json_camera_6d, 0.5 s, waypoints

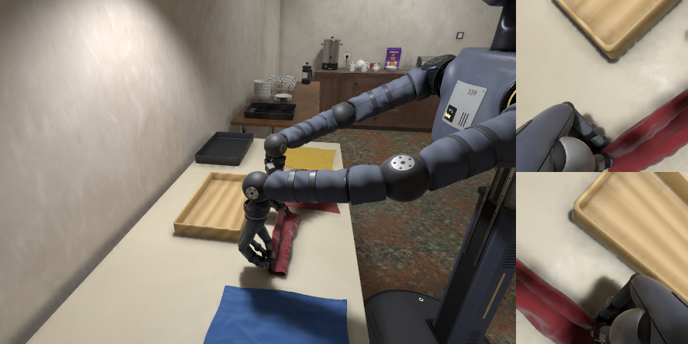R 78 123 1015, 57 78 26, -80 45 39, 0, tips 14 40 125, 21 51 126, 2 48 126, -12 47 122, -28 88 110. L 29 228 819, 56 80 23, 79 -43 -44, 0, tips 14 -40 125, 21 -51 126, 4 -48 126, -13 -47 122, -27 -49 109. Base. Camera 1409, -1 -90 -44
{"right": {"position": [0.078, 0.123, 1.015], "rotation": [-0.187, 0.432, -0.882, -0.802, 0.452, 0.391], "gripper": 0.000, "thumb": [0.014, 0.040, 0.125], "index": [0.021, 0.051, 0.126], "middle": [0.002, 0.048, 0.126], "ring": [-0.012, 0.047, 0.122], "little": [-0.028, 0.088, 0.110]}, "left": {"position": [0.029, 0.228, 0.819], "rotation": [0.251, -0.427, 0.869, 0.791, -0.428, -0.438], "gripper": 0.000, "thumb": [0.014, -0.040, 0.125], "index": [0.021, -0.051, 0.126], "middle": [0.004, -0.048, 0.126], "ring": [-0.013, -0.047, 0.122], "little": [-0.027, -0.049, 0.109]}, "base": [0.000, 0.000, 0.000]}

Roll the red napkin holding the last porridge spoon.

{"right": {"position": [0.073, 0.126, 1.019], "rotation": [-0.187, 0.435, -0.881, -0.808, 0.442, 0.390], "gripper": 0.000, "thumb": [0.019, 0.071, 0.111], "index": [0.019, 0.033, 0.118], "middle": [0.005, 0.039, 0.121], "ring": [-0.013, 0.047, 0.122], "little": [-0.028, 0.089, 0.110]}, "left": {"position": [0.024, 0.230, 0.821], "rotation": [0.250, -0.424, 0.870, 0.803, -0.411, -0.431], "gripper": 0.000, "thumb": [0.019, -0.070, 0.110], "index": [0.019, -0.033, 0.118], "middle": [0.005, -0.039, 0.121], "ring": [-0.013, -0.048, 0.121], "little": [-0.027, -0.049, 0.109]}, "base": [0.000, 0.000, 0.000]}
